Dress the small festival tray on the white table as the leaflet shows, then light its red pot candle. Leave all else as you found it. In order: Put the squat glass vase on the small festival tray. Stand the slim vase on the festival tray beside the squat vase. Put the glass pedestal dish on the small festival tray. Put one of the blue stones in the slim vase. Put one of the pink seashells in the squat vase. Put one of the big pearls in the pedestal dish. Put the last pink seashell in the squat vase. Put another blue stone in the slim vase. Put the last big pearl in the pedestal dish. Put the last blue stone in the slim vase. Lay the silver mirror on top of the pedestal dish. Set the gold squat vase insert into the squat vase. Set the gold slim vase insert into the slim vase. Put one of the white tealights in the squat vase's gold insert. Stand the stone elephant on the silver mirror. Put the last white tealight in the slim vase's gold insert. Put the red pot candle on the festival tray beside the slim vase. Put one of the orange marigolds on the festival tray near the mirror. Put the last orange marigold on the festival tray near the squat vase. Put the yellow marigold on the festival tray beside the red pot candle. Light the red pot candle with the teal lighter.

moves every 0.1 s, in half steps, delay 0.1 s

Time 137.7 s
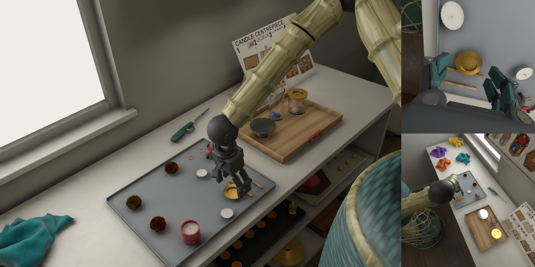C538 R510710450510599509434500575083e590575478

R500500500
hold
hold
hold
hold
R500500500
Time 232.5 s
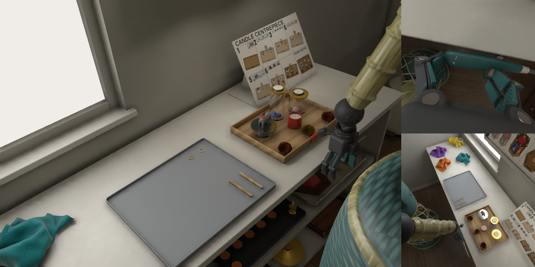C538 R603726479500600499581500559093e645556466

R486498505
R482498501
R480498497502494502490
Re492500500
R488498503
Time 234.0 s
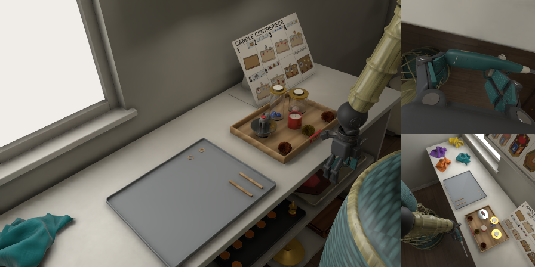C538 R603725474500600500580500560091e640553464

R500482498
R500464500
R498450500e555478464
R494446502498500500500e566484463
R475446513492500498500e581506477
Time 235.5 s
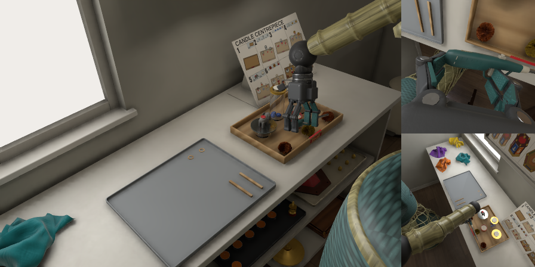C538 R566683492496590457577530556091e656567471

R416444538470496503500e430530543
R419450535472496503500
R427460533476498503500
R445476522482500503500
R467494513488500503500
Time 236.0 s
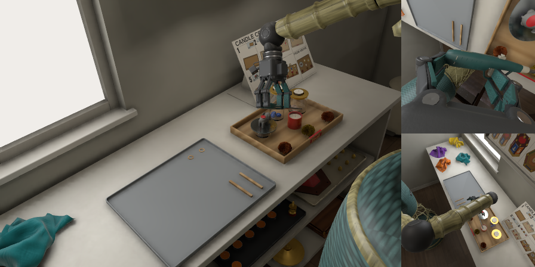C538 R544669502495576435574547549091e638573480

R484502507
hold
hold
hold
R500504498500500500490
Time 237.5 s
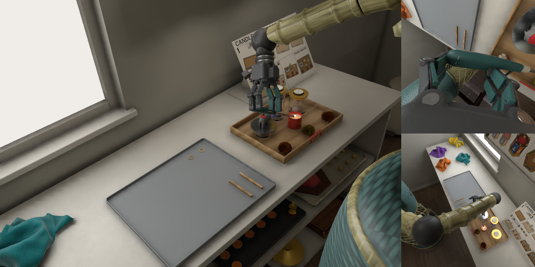C538 R542675502495574433573549547086e635577482

hold
hold
hold
hold
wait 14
R498482498
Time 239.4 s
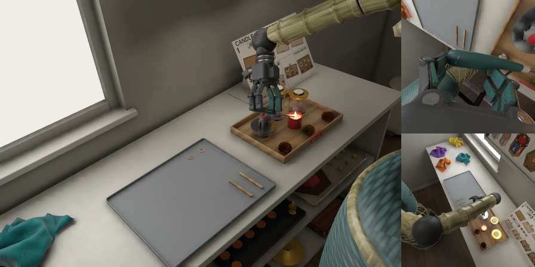C538 R543675502495574433573549547086e635577482

R496462498e510488492
R492434496502500500500e509476484
R484414495504498500500e501464478
R460412492510498498500e477454475
R435426489516496497500
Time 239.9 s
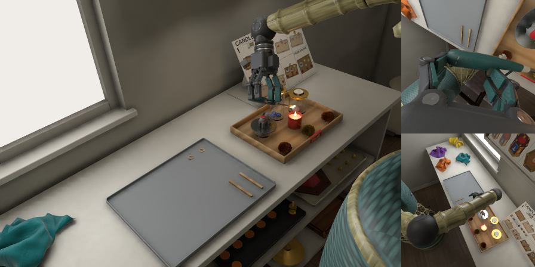C538 R538657502495576436573546550086e634569477

R413462490520494497500
R402496494524494497500
R400526502526494499500
R404544508526496499500
R411556514526496501500e412508498
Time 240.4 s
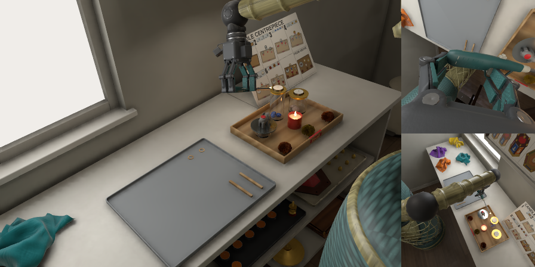C538 R515655501501587451571534561086e610562473

R417564520524496501500
R423570525524496501500
R425574529524496503500
R429576531522496503500
R433576535522496503500
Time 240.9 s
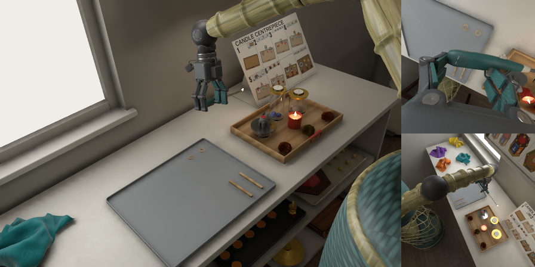C538 R493673507502596471568520570086e586569473

R438580539522496503500
R442582541520496503500e434550503
R444582542520496503500e438556505
R448584544520496503500
R452586544518496503500
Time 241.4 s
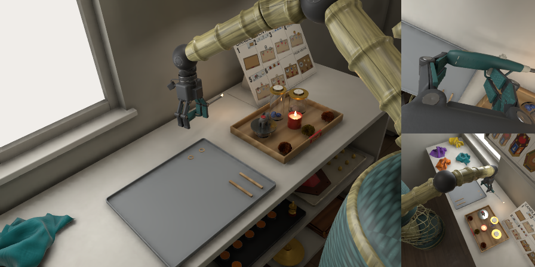C538 R476695518502599488565508575086e566583473

R458588542516496503500
R469582533512498503500
R481570525510498504500
R491548512
R500530502
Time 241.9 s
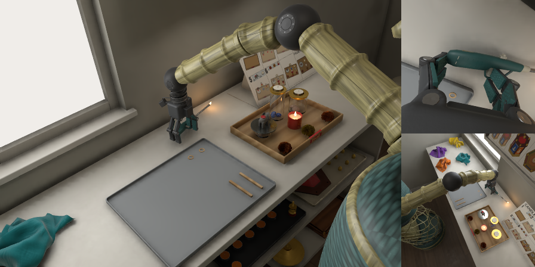C538 R467716527500600499563501578086e555598473

hold
R504504502
hold
R500500500
R500500498500502500514
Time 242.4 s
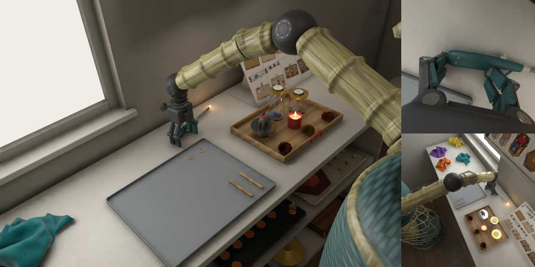C538 R467719527500600500563500578086e555598474

R500500498500500500512
R500498500
hold
hold
hold
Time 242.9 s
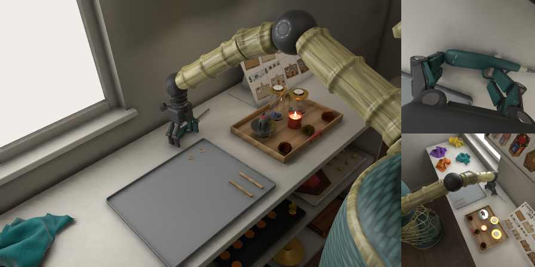C538 R467719527500600500563500578098e555598474

hold
hold
R500496500
R500488500
R500478500
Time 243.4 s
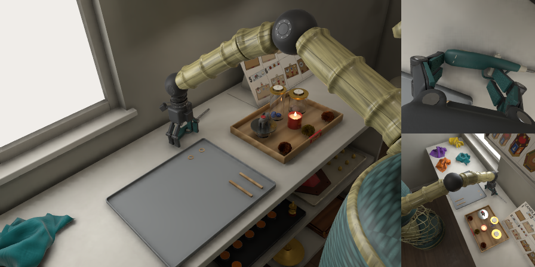C538 R467718527500600500563500578098e555598473

R500466498e512482499
R502454498500502500514
R504434496
R508414490
R519408475
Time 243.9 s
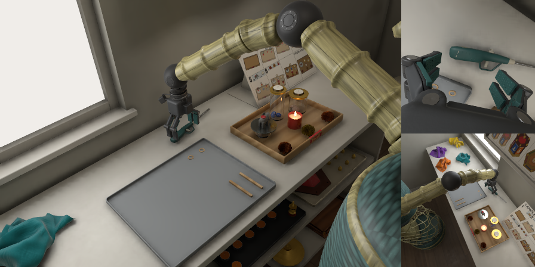C538 R468705527500600500564500577112e559588472

R532414463e545424484
R536422460e547428484
R532432463e541436482
R523452471e529456485
R513472481e518476491
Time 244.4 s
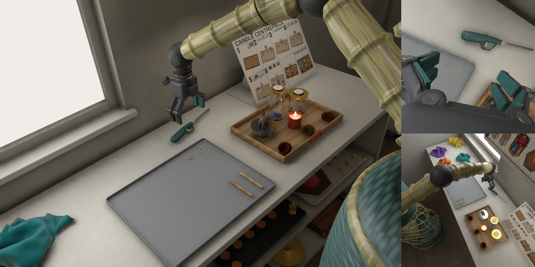C538 R476684517499600500564500577112e571569467

R508488494
R502496500
hold
hold
hold
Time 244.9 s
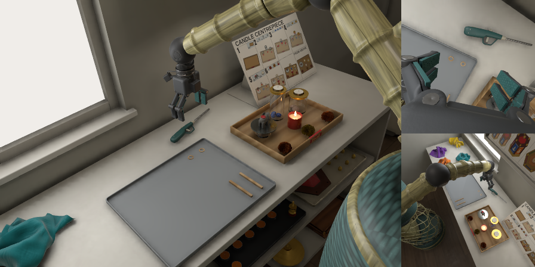C538 R477681516500600500564501577112e572568466

hold
hold
hold
hold
hold
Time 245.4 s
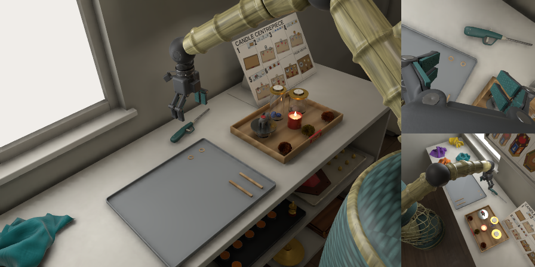C538 R477681516500600500564501577112e572568466

hold
hold
hold
hold
hold
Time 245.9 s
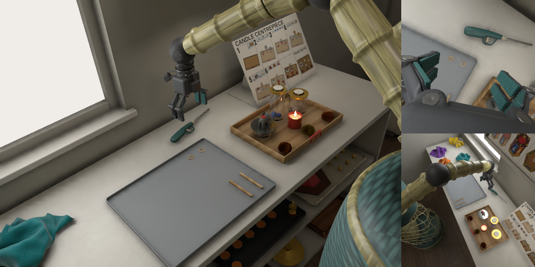C538 R477681516500600500564501577112e572568466

done
